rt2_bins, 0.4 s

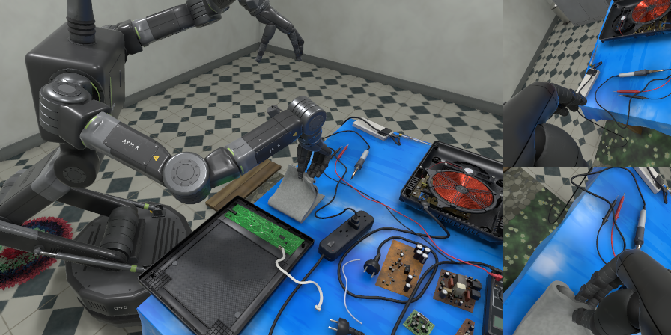R 646 -226 75, -18 -18 -97, 69 68 -25, 3, tips 15 36 126, 22 54 126, 4 53 126, -12 47 122, -28 49 109. L 600 -4 327, 0 0 -100, -100 0 0, 96, tips 15 12 123, 21 -106 124, 4 -106 125, -13 -107 122, -28 -104 102. Camera 428 -914 667, 8 77 -63, 99 -10 0

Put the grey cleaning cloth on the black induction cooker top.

0 127 127 130 128 126 128 255 128 128 128 128 128 128 128 128 128 128 128 128 128 128 128 128 128 128 128 128 128 0 128 128 128 128 128 128 128 128 128 128 128 128 128 128 128
